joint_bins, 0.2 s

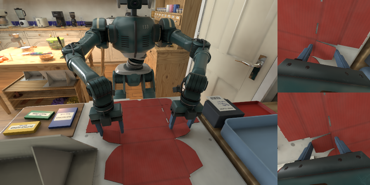R joints 81 18 -86 51 -92 83 -148, 610 -145 28, 0 9 -100, 0 100 9, 71. L joints 84 17 -93 50 -87 81 -148, 609 144 25, -1 -8 -100, -1 100 -8, 71. Torso joints 381. Base. Camera 981 -83 448, -83 10 -54, 12 99 1

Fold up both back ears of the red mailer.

131 131 135 130 136 129 127 163 131 132 135 132 135 130 128 162 128 128 128 128
